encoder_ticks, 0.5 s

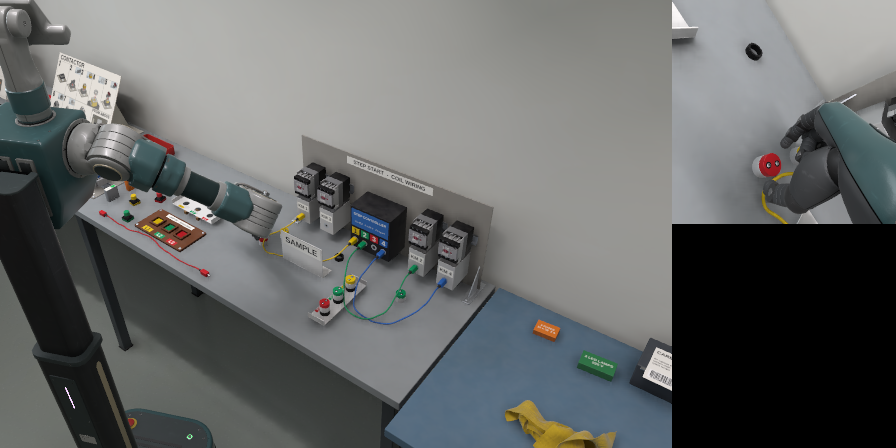R joints 25 53 -61 91 14 -45 58, 509 -287 54, 0 -12 -99, 100 -3 0, 26, tips 15 18 124, 15 75 125, 7 44 75, -10 40 66, -21 39 60. Torso joints 886. Base. Camera -933 -902 1255, 77 20 -61, 23 -97 -2
2335,2653,1359,3083,2205,1535,2711,26,15,18,124,15,75,125,7,44,75,-10,40,66,-21,39,60,886,0,0,2048

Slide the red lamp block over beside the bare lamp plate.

2304,2631,1403,3051,2196,1533,2804,26,15,19,124,15,74,125,7,44,74,-10,40,66,-21,39,60,886,0,0,2048
